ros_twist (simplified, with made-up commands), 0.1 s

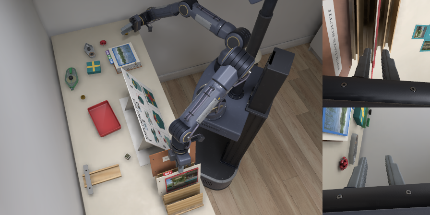R 737 -140 103, 44 89 -7, -20 18 96, 30. L 61 557 239, -13 22 -97, -69 69 25, 18. Base. Camera -51 975 1394, 22 -47 -85, -90 -43 0

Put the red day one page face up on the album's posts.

right_twist: {linear: {x: 0.000, y: 0.000, z: 0.000}, angular: {x: 0.00, y: 0.00, z: 0.00}}
right_gripper: {position: 0.030}
left_twist: {linear: {x: -0.015, y: 0.026, z: -0.117}, angular: {x: 0.00, y: 0.00, z: 0.00}}
left_gripper: {position: 0.018}
cmd_vel: {linear: {x: 0.000, y: 0.000}, angular: {z: 0.00}}
